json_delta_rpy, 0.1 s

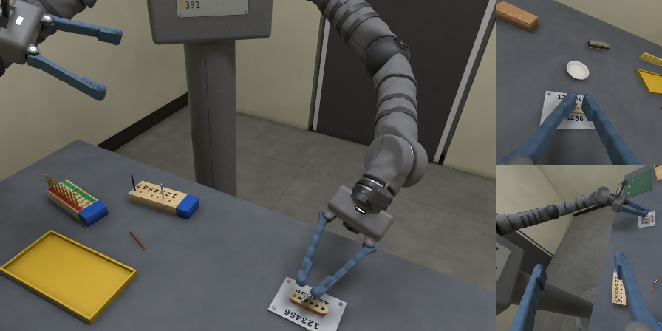R 395 -238 315, 3 90 -43, 89 -22 -40, 124. L 741 44 54, 42 -71 -56, -75 -62 22, 11. Camera 1090 -145 548, -80 19 -57, 23 97 1

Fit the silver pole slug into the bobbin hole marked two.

{"left": {"position": {"x": -0.3, "y": 0.3, "z": -2.4}, "rotation": {"roll": -1.7, "pitch": -4.5, "yaw": -2.4}}}
